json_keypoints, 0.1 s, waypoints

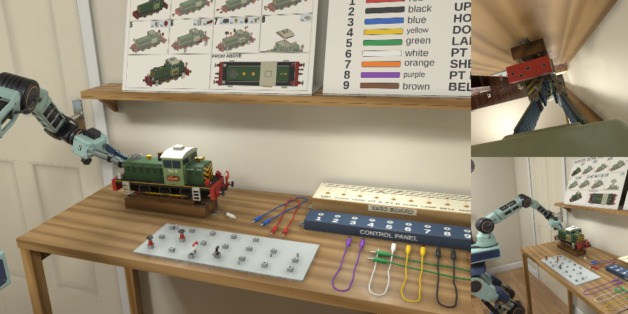R 634 -48 915, 2 -92 -38, 100 1 1, 11. Base. Camera -535 -928 1376, 87 38 -31, 39 -92 -5
{"arm": {"points": [631.5, 62.3, 960.8, 618.2, -48.7, 914.5, 648.9, -48.3, 914.8]}, "base": [0.0, 0.0, 0.000]}

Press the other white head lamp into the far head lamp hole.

{"arm": {"points": [632.5, 61.3, 969.3, 624.0, -47.8, 918.9, 644.0, -47.5, 918.9]}, "base": [0.4, 0.6, 0.000]}
